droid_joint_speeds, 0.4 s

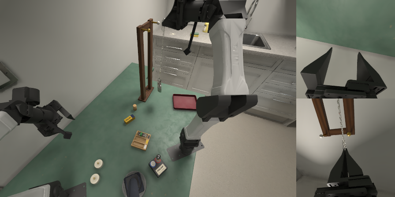R joints -20 -7 56 50 38 -12, 397 -288 1300, 84 53 -10, -53 84 -8, 2. L joints 6 -18 119 50 87 37, 331 233 938, 47 -11 -88, -41 85 -33, 75. Camera -86 -29 1445, 63 -24 -73, -36 -93 0

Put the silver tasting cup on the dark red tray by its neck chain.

[-0.24, 0.08, -0.31, 0.45, 0.15, -0.14, 1.00, 0.00, 0.00, 0.00, 0.00, 0.00, 0.00, 0.00]
